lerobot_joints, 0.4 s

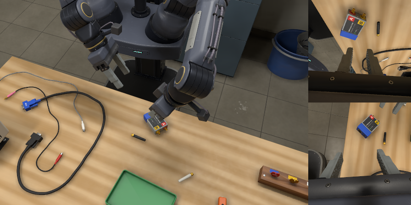R joints -39 36 -10 96 26 36 89, 457 118 933, 14 58 -80, 96 12 25, 68. L joints 11 36 2 69 3 82 61, 531 257 919, -10 -43 -90, 95 -32 5, 26. Torso joints 419. Camera 960 388 1605, -54 -17 -82, -32 95 1
{"right_j1.pos": -39.2, "right_j2.pos": 35.6, "right_j3.pos": -10.0, "right_j4.pos": 96.2, "right_j5.pos": 25.7, "right_j6.pos": 35.9, "right_j7.pos": 89.5, "right_grip.pos": 62, "left_j1.pos": 11.5, "left_j2.pos": 35.9, "left_j3.pos": 2.0, "left_j4.pos": 69.0, "left_j5.pos": 3.2, "left_j6.pos": 81.8, "left_j7.pos": 61.2, "left_grip.pos": 24, "t1.pos": 418.7}

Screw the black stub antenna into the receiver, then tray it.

{"right_j1.pos": -38.7, "right_j2.pos": 39.8, "right_j3.pos": -4.4, "right_j4.pos": 102.2, "right_j5.pos": 40.4, "right_j6.pos": 13.8, "right_j7.pos": 97.2, "right_grip.pos": 62, "left_j1.pos": 11.0, "left_j2.pos": 44.5, "left_j3.pos": 0.7, "left_j4.pos": 61.3, "left_j5.pos": 8.3, "left_j6.pos": 79.0, "left_j7.pos": 71.7, "left_grip.pos": 24, "t1.pos": 418.8}
